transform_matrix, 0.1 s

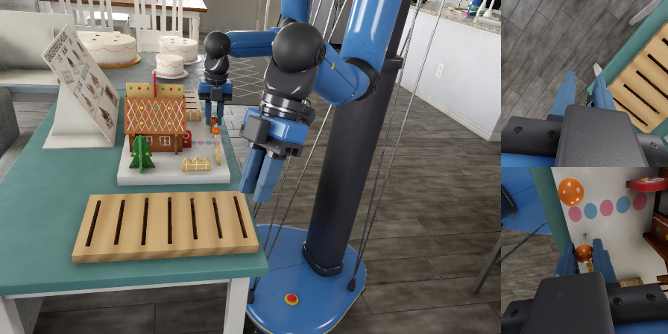R 316 -117 85, 0 0 -100, 99 -17 0, 24. L 413 448 217, 28 19 -94, 31 -94 -10, 26. Base. Camera 625 903 549, -35 -79 -50, -93 35 9
right matrix: 0.170 0.985 0.003 0.316 0.985 -0.170 0.000 -0.117 0.001 0.003 -1.000 0.085; gripper: 0.024
left matrix: 0.908 0.314 0.278 0.413 0.267 -0.944 0.193 0.448 0.323 -0.101 -0.941 0.217; gripper: 0.026
base: 0.000 0.000 0.000

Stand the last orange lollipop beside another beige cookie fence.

right matrix: 0.170 0.985 0.003 0.315 0.985 -0.170 0.000 -0.118 0.000 0.003 -1.000 0.084; gripper: 0.020
